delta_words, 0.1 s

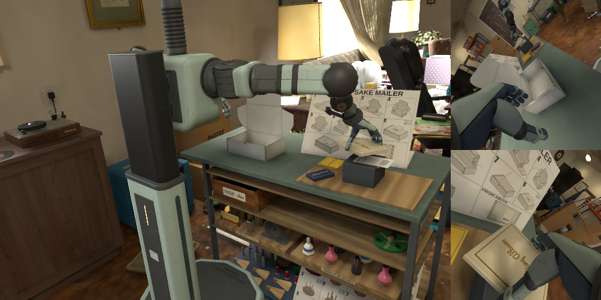R 442 438 1104, -1 100 0, 98 1 22, 81, tips 13 -19 99, 18 90 103, 4 89 105, -10 90 102. L -62 406 1568, 7 100 -4, -89 8 46, 64, tips 12 -1 105, 17 -78 105, 3 -78 105, -11 -78 102. Base. Camera 1283, -3 35 94, 100 9 0

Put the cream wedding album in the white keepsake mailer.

R left 35 up 1 away 33 ccw 8t496514503i499483504m500488501r501492502 L right 0 tipaway 0 close 1t500500500i500500500m500500500r500500500 B500500500
